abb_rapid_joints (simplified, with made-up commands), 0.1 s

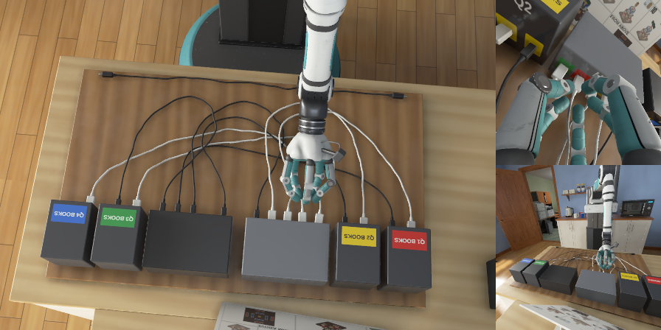R joints -18 69 101 20 -49 104, 703 139 88, 85 0 -53, -16 -95 -27, 26, tips 0 -22 145, 20 -7 145, 12 17 145, -12 16 145, -20 -7 145. Torso joints 852. Base. Camera 1075 31 1412, -31 -2 -95, -7 100 0
MoveAbsJ [-17.9,68.8,101.5,20.1,-49.1,104.3], v10, fine, tool0;
g_MoveTo 26.0;
Set_thumb [0.0,-22.0,145.4];
Set_index [19.6,-6.6,145.0];
Set_middle [12.1,16.8,145.1];
Set_ring [-12.0,16.2,145.0];
Set_little [-20.4,-6.7,145.2];
Set_torso [851.8];
Set_base [0.0,0.0,0.0];

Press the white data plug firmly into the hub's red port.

MoveAbsJ [-17.4,72.1,97.9,19.5,-50.0,104.4], v150, fine, tool0;
g_MoveTo 9.2;
Set_thumb [0.0,-13.0,140.4];
Set_index [6.6,-2.6,138.0];
Set_middle [4.1,5.8,138.1];
Set_ring [-4.0,5.2,138.0];
Set_little [-7.4,-2.7,138.2];
Set_base [0.2,0.0,0.0];
